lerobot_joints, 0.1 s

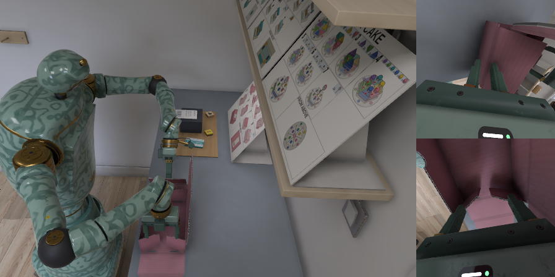R joints 100 63 -87 110 124 -110 -8, 486 -321 85, 0 -1 -100, 100 1 0, 87. L joints 97 23 -92 102 108 -59 93, 485 -64 88, 1 -61 -79, 3 -79 61, 20. Torso joints 224. Base. Camera 584 -935 993, 4 78 -62, 100 0 6
{"right_j1.pos": 99.7, "right_j2.pos": 63.5, "right_j3.pos": -87.1, "right_j4.pos": 110.1, "right_j5.pos": 123.6, "right_j6.pos": -110.4, "right_j7.pos": -8.0, "right_grip.pos": 79, "left_j1.pos": 97.4, "left_j2.pos": 23.5, "left_j3.pos": -91.8, "left_j4.pos": 101.7, "left_j5.pos": 108.3, "left_j6.pos": -58.6, "left_j7.pos": 92.6, "left_grip.pos": 19, "t1.pos": 224.0, "forward.pos": 0.0, "left.pos": 0.0, "turn_left.pos": 0.0}

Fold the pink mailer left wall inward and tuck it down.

{"right_j1.pos": 98.4, "right_j2.pos": 63.7, "right_j3.pos": -87.1, "right_j4.pos": 110.0, "right_j5.pos": 122.3, "right_j6.pos": -109.1, "right_j7.pos": -8.8, "right_grip.pos": 79, "left_j1.pos": 92.7, "left_j2.pos": 24.3, "left_j3.pos": -89.1, "left_j4.pos": 101.6, "left_j5.pos": 105.6, "left_j6.pos": -52.8, "left_j7.pos": 88.0, "left_grip.pos": 49, "t1.pos": 223.3, "forward.pos": 0.0, "left.pos": 0.1, "turn_left.pos": 0.0}
